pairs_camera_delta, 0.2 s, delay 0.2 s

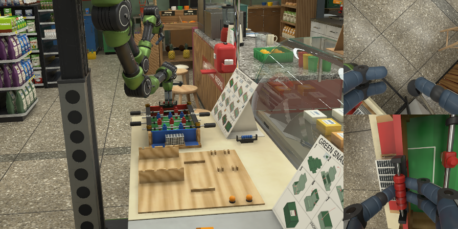R -21 -68 2375, 2 88 47, 10 47 -88, 9, tips 0 -14 145, 12 13 145, -12 12 145. L -114 -427 2616, -20 83 52, 71 -25 66, 36, tips 0 27 129, 12 -26 130, -12 -26 131. Base. Camera 1559, -4 -95 -31

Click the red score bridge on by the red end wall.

R: position x=+0 y=+1 z=+0 rotation rx=+0.4 ry=+0.0 rz=-0.2 grip=+9 thumb thumb_x=+0 thumb_y=-5 thumb_z=+0 index index_x=+0 index_y=+5 index_z=+0 middle middle_x=+0 middle_y=+5 middle_z=+0 | L: position x=+0 y=+0 z=+0 grip=-1 thumb thumb_x=+0 thumb_y=+0 thumb_z=+0 index index_x=+0 index_y=+0 index_z=+0 middle middle_x=+0 middle_y=+0 middle_z=-1 | base forward=+0 left=+0 turn_left=+0.0
